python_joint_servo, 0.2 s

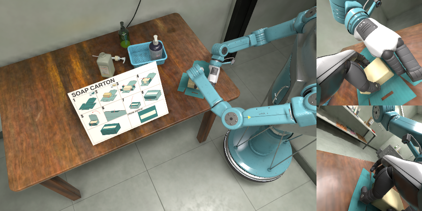R joints 44 21 -50 93 72 -62 -45, 453 7 16, 1 21 -98, 5 98 21, 36, tips 15 12 112, 15 82 113, 6 43 74. L joints 61 9 -53 68 70 -71 -48, 535 -17 30, 1 0 -100, -4 100 0, 53, tips 15 -8 124, 21 -75 125, 4 -76 125. Torso joints 242. Base. Camera 483 803 1083, 17 -49 -86, -95 -32 -1
right.servo_j([0.769, 0.373, -0.866, 1.625, 1.251, -1.089, -0.785])
right.gripper.move(0.036)
right.move_thumb(0.015, 0.012, 0.112)
right.move_index(0.015, 0.082, 0.113)
right.move_middle(0.006, 0.043, 0.074)
left.servo_j([1.064, 0.158, -0.931, 1.194, 1.216, -1.231, -0.838])
left.gripper.move(0.053)
left.move_thumb(0.015, -0.008, 0.124)
left.move_index(0.021, -0.075, 0.125)
left.move_middle(0.004, -0.076, 0.125)
torso.move(0.242)
base.move(0.000, 0.000, 0.000)

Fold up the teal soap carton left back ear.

right.servo_j([0.775, 0.445, -0.824, 1.692, 1.300, -1.129, -0.774])
right.gripper.move(0.035)
right.move_middle(0.006, 0.044, 0.074)
left.servo_j([1.057, 0.155, -0.936, 1.180, 1.212, -1.222, -0.846])
left.gripper.move(0.038)
left.move_thumb(0.018, -0.040, 0.119)
left.move_index(0.020, -0.059, 0.122)
left.move_middle(0.004, -0.066, 0.122)
